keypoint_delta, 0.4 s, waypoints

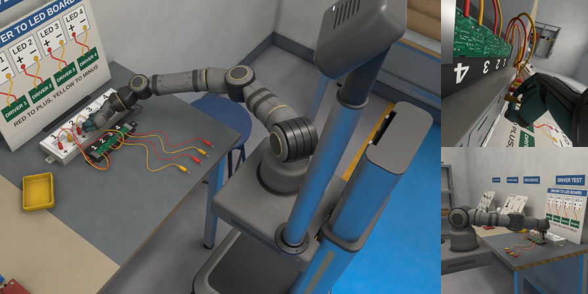R -352 1067 921, -83 53 18, -26 -8 -96, 3, tips 14 28 90, 15 48 92, 5 37 55. Base. Camera 1117, 6 78 62, 100 -7 0

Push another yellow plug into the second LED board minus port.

R500499501501500504498499494t500497500i500504500m500501498 B500500500
